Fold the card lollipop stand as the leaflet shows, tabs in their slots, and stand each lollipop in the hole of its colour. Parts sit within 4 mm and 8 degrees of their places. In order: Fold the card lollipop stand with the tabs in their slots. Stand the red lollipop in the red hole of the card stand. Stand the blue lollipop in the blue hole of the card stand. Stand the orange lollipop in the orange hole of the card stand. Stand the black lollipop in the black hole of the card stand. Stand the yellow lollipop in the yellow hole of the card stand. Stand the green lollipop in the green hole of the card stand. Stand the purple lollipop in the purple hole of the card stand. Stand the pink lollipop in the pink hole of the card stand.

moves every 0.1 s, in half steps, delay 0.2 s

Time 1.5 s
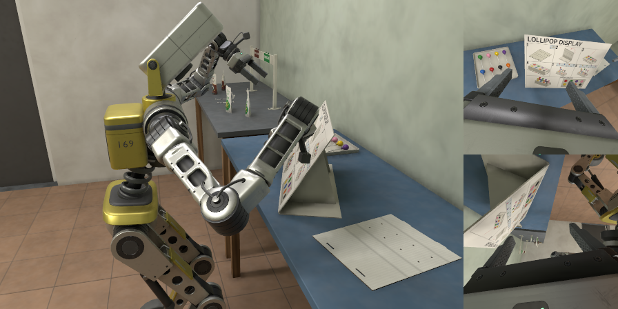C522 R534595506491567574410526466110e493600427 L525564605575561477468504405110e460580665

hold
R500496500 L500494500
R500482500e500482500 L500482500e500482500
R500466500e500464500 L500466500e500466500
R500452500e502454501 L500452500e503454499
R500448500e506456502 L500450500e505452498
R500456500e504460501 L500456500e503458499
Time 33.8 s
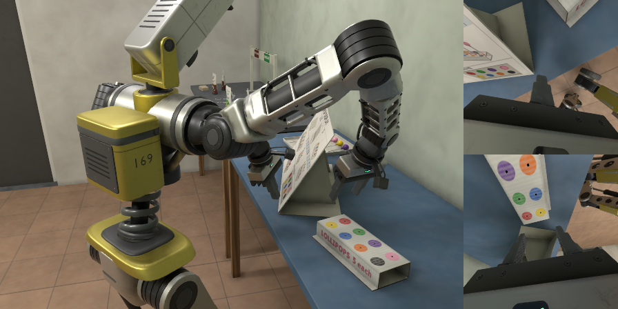C522 R568614469482591538408498461060e550519400 L527632502530595513454526415000e466595550

L444512545477424510500e456496545
L435510567483426506516e433508555
L428508590488434502500e409514561
L426504602494442500528
L425500608499452497500
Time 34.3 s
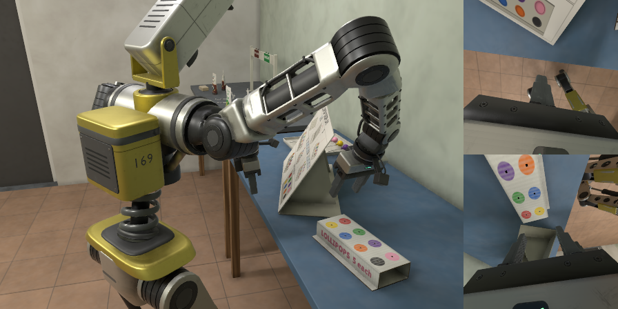C522 R567612469481591538408497461060e549517399 L511634515513599507517504402012e457592561

L424498610502460494506
L424496610506464491500
L423496609508466490500
L421494609510470491500
L421492609511472489500
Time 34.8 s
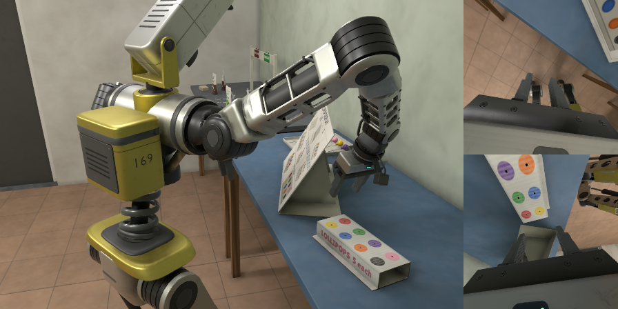C522 R567612469481591538408497461060e549518399 L490633544515598512556502417034e425592574

L419492608511474487500
L417492607511474487503
L418490605511474487500
L419490601513474488500
L431492587511480489500
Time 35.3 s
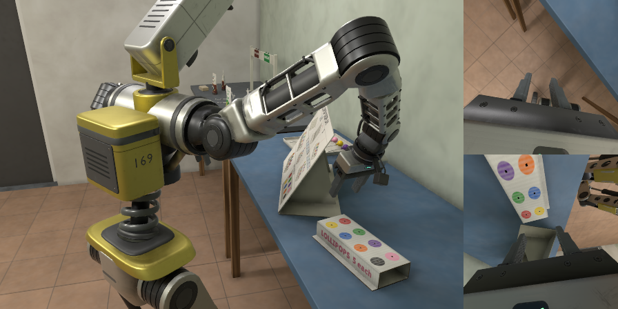C522 R567612469481591538408497461060e549518399 L468631572521594526575501434037e389581574

L449494564507486492500
L472498534503492497500
L491500512
L499500502
hold
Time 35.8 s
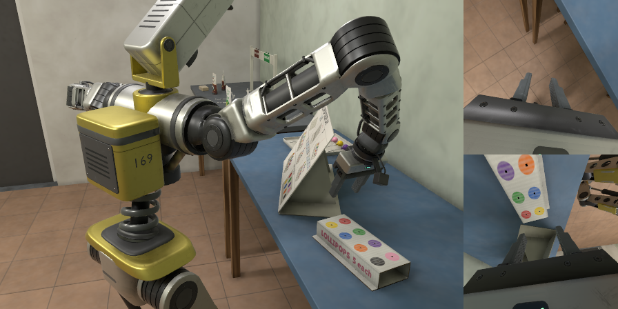C522 R567612469481591538408497461060e549518399 L455629589524590536584500445037e371568567

hold
hold
R497498501
hold
hold
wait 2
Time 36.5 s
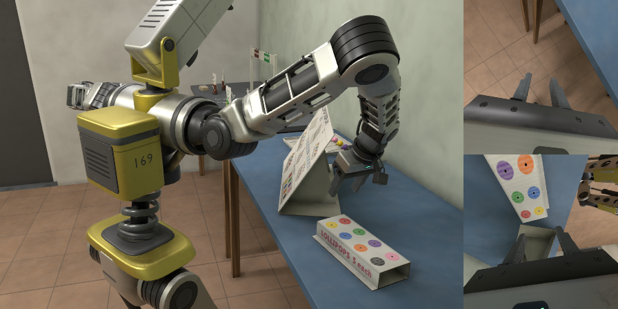C522 R567612469481591538408497461060e548517400 L455629589523590536584500445037e371568567

R500498500501498498500
R501496498503496499500
R501492496503494497500
R501490496506490496500e494514476
R500488496507486494500e493520469
R500486494507484492500e492522467
R500484494507480492500e492524465
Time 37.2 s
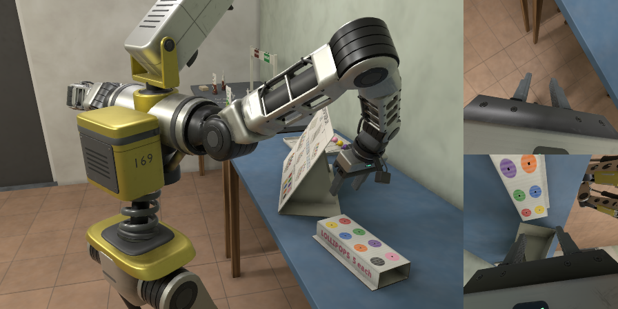C522 R567610468481590540410501456060e547520395 L455629589523590536584500445037e371569567

R500484496508478490500e493532463
R501484496509474488500e495538464
R499484497511472487500e495542464
R500484500512468485500e496546466
R499484502511466483500e499552470
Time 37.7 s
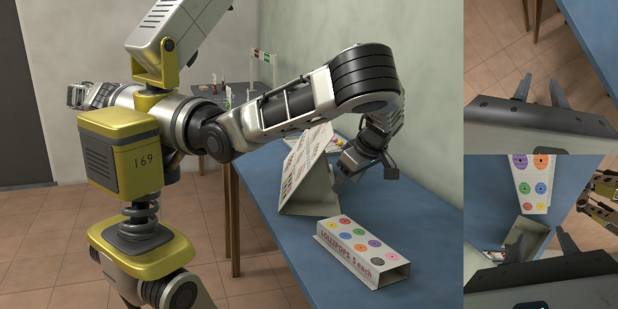C522 R567606467481588543420511441060e546526387 L455629589523590536584500445037e371569567

R502484507510464480500e505558476
R502484512510462476500e509562482
R503486514508460473500e513562490
R503482519508460473500e516560498
R506480522507460471500e520556508
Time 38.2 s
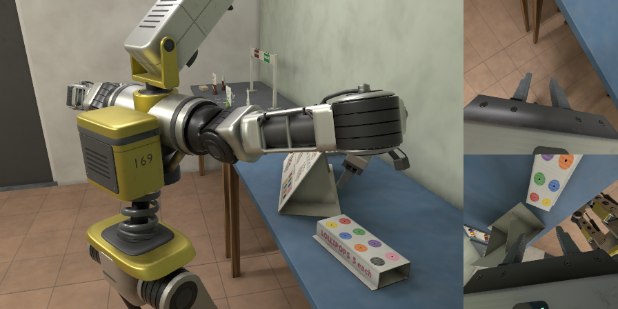C522 R568601469482587546451532419060e547544379 L455629589523590536584500445037e371568567

R509478527506458468500e525552514
R510474530503458465500e531548525
R513468533502460462500
R515464534502462462500
R517460534500464461500e531526540 Le499500502
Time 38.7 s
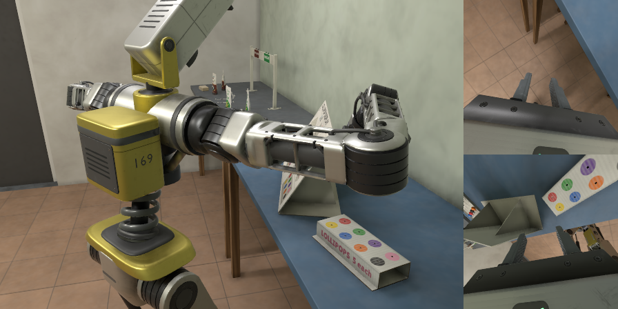C522 R569596475490589545491544411060e552555382 L455629589523590536584500445037e371569567

R517454534499466459500e534516545
R517448534497468458500e531504547 Le500502500
R514446531495472459500e531500547
R514442529496476460500e528492543
R512442529496480462500e523490541
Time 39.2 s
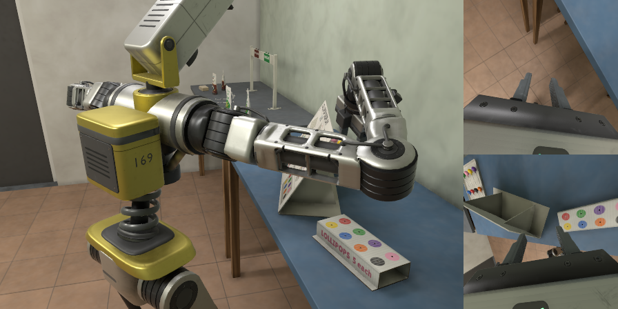C522 R574583485510589544541537416060e562561396 L455629589523590536584500445037e371569567

R510444523495482464500e519484540 Le500498500
R507446520496484466500e513480533
R506448517495488468500e512482529
R503452514496490473500e510480530
R502460512496492477500e506480522
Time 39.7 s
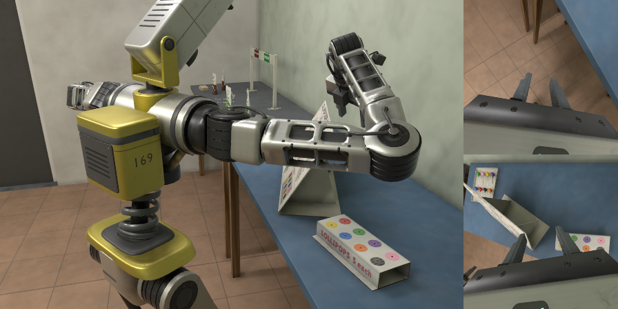C522 R577568491532584544564515425060e567557406 L455629589523590536584500445037e371569567

R503468508498494482500
R502474505499496487500
R501484503498498493500
R499492502500500496500
hold
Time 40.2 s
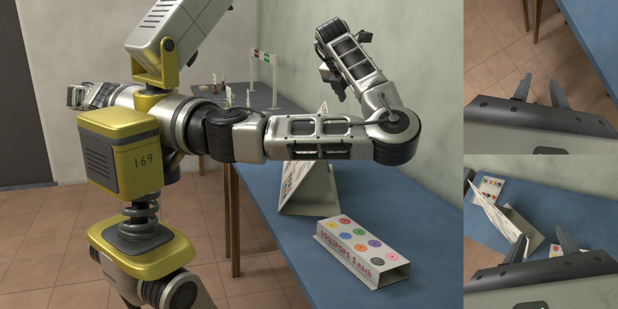C522 R577558494544578544570501429060e568554410 L455629589523590536584500445037e371569567

R500500500500500500500
hold
hold
B500500503
B500500512
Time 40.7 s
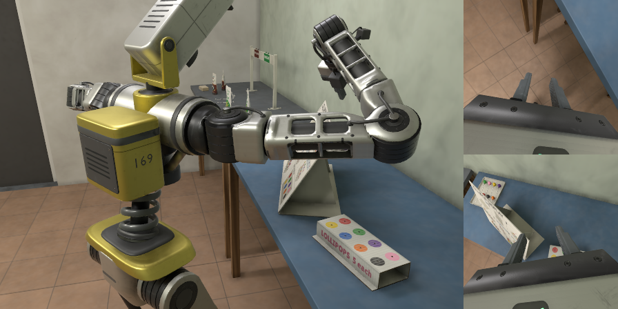C522 R577558494545578544570500428060e568553410 L455629589523590536584500445037e371569567

B500500525
R499500502 B500500538
L497500501 B500500550
R499500502 L497500501501498498500 B500500560
L498500499 B500500567
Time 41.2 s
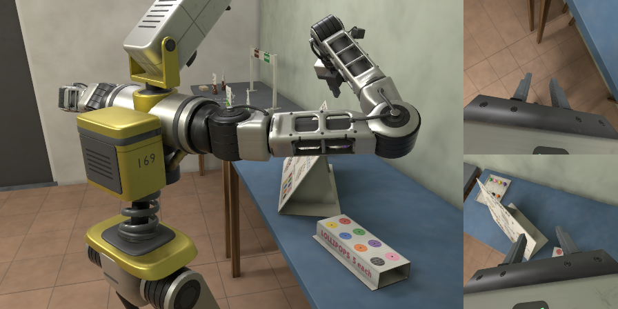C522 R575558502542578547575500433060e571553418 L446629589521590537587500451037e364569561

R497500501 L498500499500500500500 B500500572
B500500576
B500500576
R500500500 B500500574
B500500569
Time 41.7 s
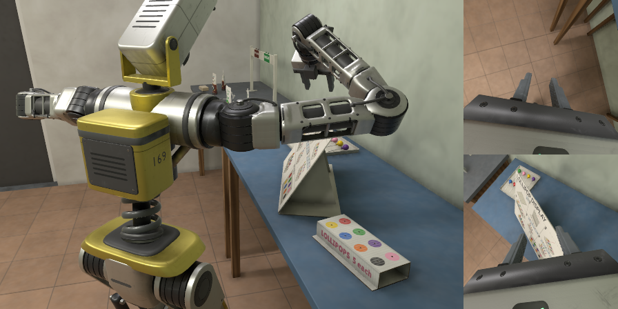C522 R560558533529578556589500454060e578553451 L413629585511590542597500475037e341569536

B500500562
B500500553
B500500542
L502500501 B500500530
R503500499 B500500516
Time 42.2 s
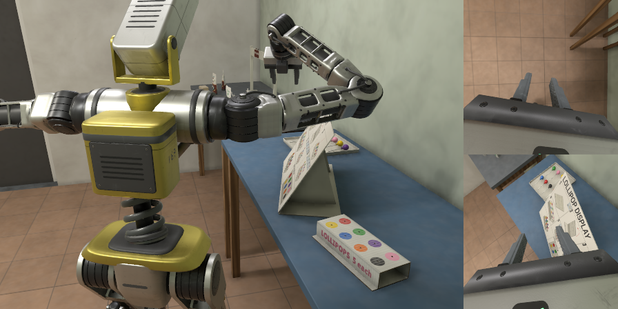C522 R539558559514578561597500477060e576553483 L384629573500590543600500500037e325568508

R503500497 L504500501 B502500505
B509500500
B520500499
B531500500
B541500500
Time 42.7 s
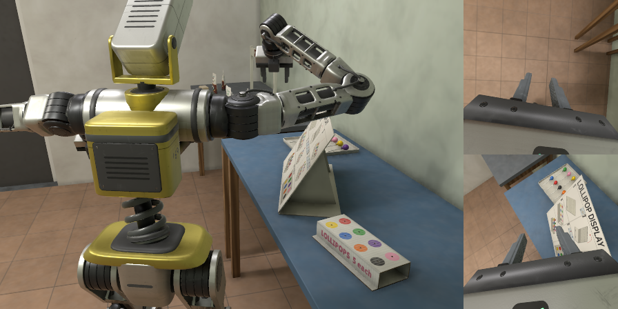C522 R533558564511578562599500483060e575553492 L378629570498590543600500505037e323569502

B550500500
B557500500
B562500500
B566500500
B567500500
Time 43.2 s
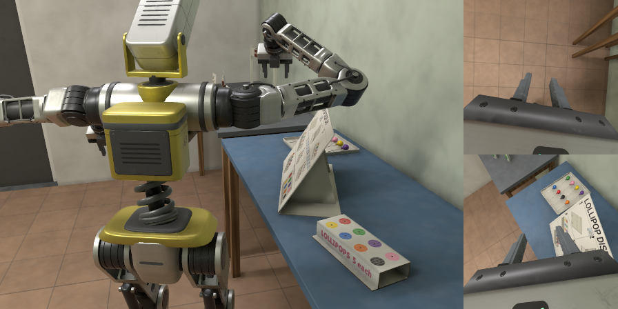C522 R536558587511578562599500483060e578554514 L381629593498590543600500505037e326569525

B566500500
B564500500
B560500500
B553500500
B545500500
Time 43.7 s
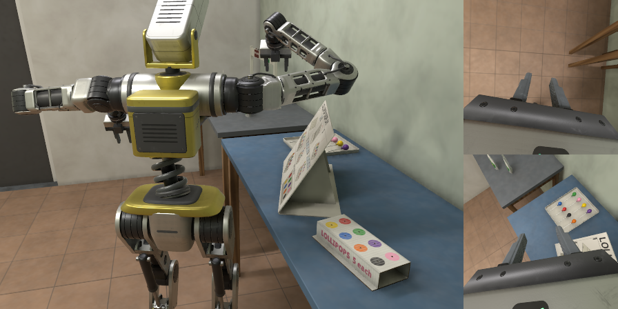C522 R541558623511578562599500483060e582554550 L385629629498590543600500505037e330569561

B537500500
B527500500
B516500500
B505500499
B500500495
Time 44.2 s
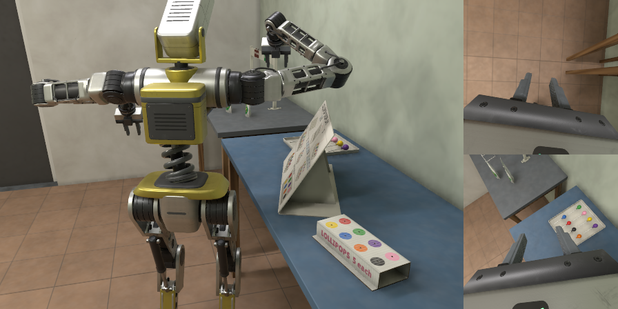C522 R543558646511578562599500483060e585553573 L388629652498590543600500505037e333569584

B499500488
B501500480
B502500473
B502500466
R503500499 B502500459
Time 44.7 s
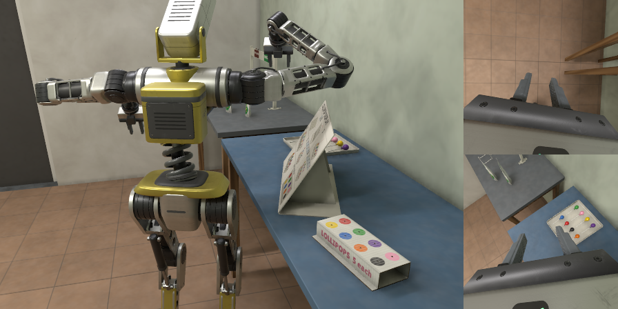C522 R548558643513578562598500479060e586553567 L393629656500590543600500501037e336569592

L502500501 B502500452
B502500446
B502500441
B502500436
B503500431
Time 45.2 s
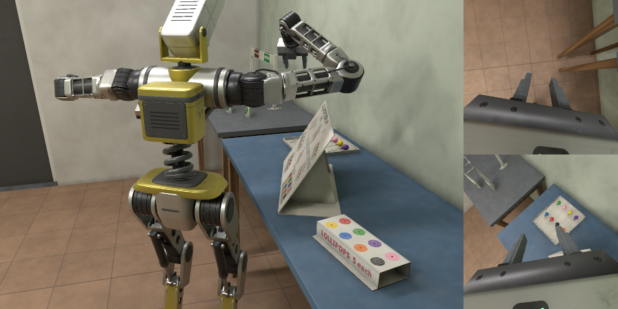C522 R564558627524578558593500462060e588554544 L414629667507590543599500484037e347569615

R501500498 L502500501500502500500 B503500426
B503499423
B503499420
B503500418
B503500417
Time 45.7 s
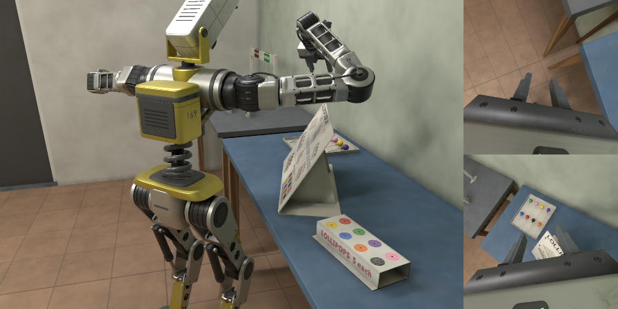C522 R583558597539578550579500439060e584554509 L449629675519590539590500457037e371569644

B503500416
B503500416
B503500416
B503500417
B503500419
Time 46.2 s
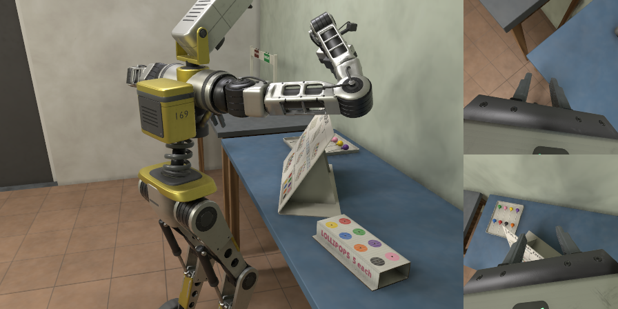C522 R593558561551578537559500419060e571554480 L486629674529590532575500433037e399569664

B503499422
B503499425
B503500429
B502500434
B502500439
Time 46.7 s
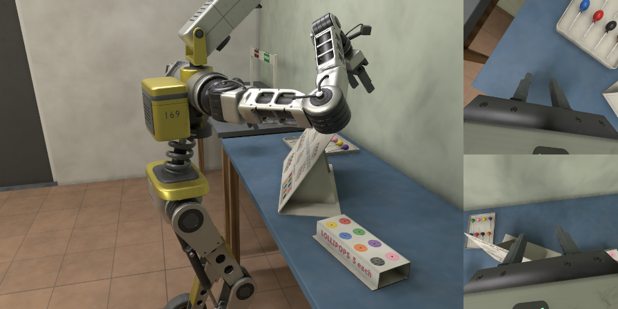C522 R592558522560578520532500405060e547554451 L524629661537590522551500414037e438569678

R500500500 B502500444
B502500450
R501500503 L497500501 B502500456
B501500463
B501500470
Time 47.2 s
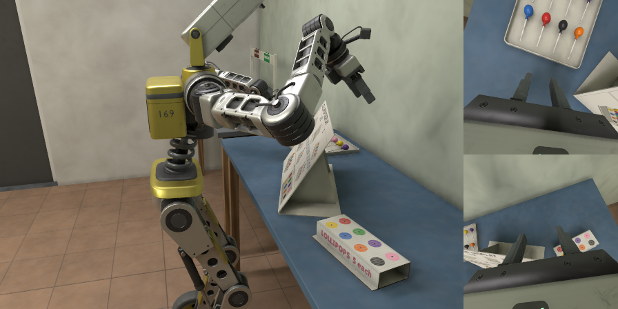C522 R584558494563578506510500401060e524554434 L548629645541590513531500405037e468569680

B501500477
B501500485
R501500503 L499500502500498500500 B500500492
hold
L499500502
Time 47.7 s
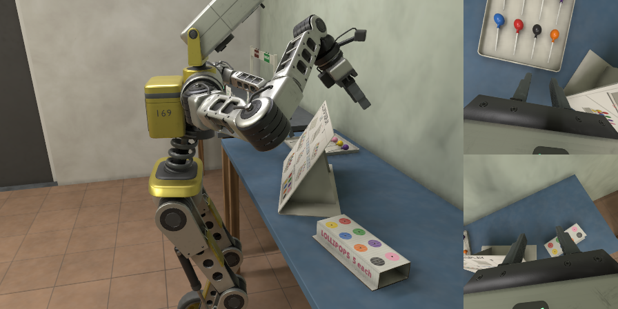C522 R578558481563578500500500400060e513554429 L558629636542590509521500402037e482569679

hold
hold
hold
R498532493499500502500 L505502515
R498566484500500504496 L512504530
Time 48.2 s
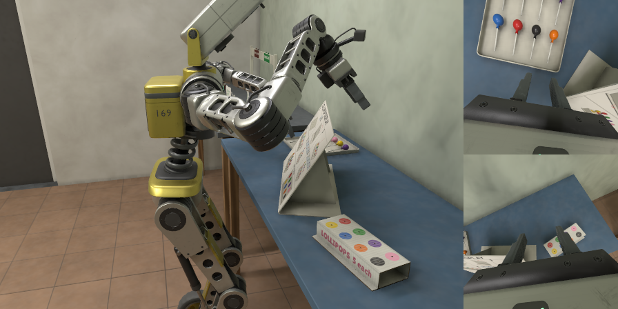C522 R578558481563578499499500400060e512553429 L558629635542590509521500402037e483569679

R494592476501500509500 L518504541
R493602474500500511492 L520504547
R493608474500500515500 L521506549
R495608474500500515495 L521506549500498500500
R494610476500498517500 L522508547
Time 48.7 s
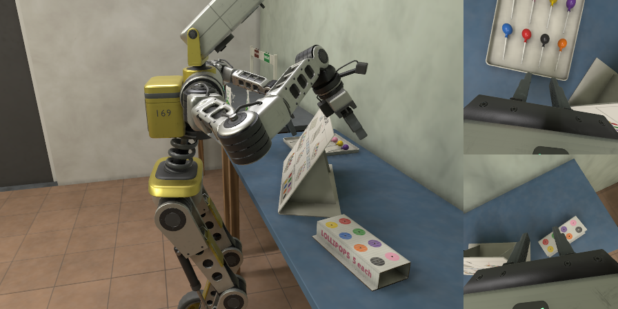C522 R577579476557582499499500400047e504559425 L562630645542590509521500402037e480567679

R492610476500498517500 L522510547
R495608474500500515500 L523514546
R499602476500500511500 L524516542
R505582483500500506500 L519518529
R506556490500500504500 L513518516
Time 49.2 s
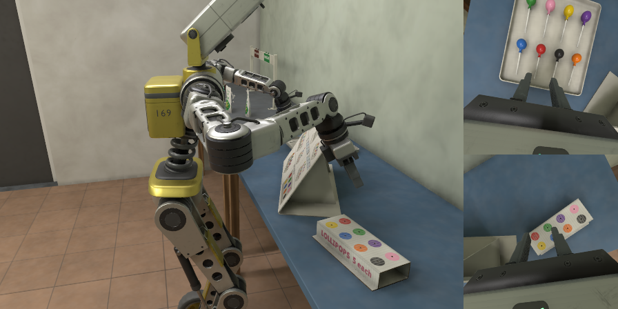C522 R576611469544590500500500400042e496564422 L569634659542590509522500403037e481567679

R503528497 L507512505
R502508501
hold
R500500500
hold
hold
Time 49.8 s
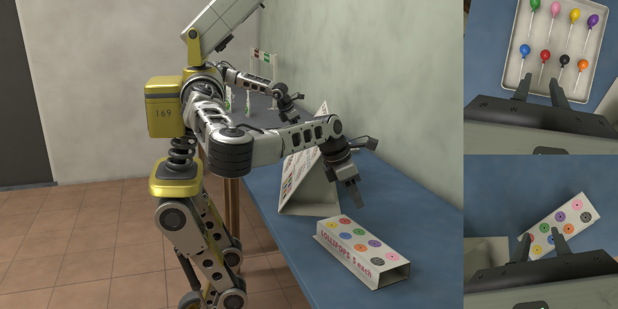C522 R577619468542591500500500400042e497565422 L571636661542590510522500403037e482569679

L513528501500502500489
L526554499
L528562500
L523548502
L514530503
L507516503
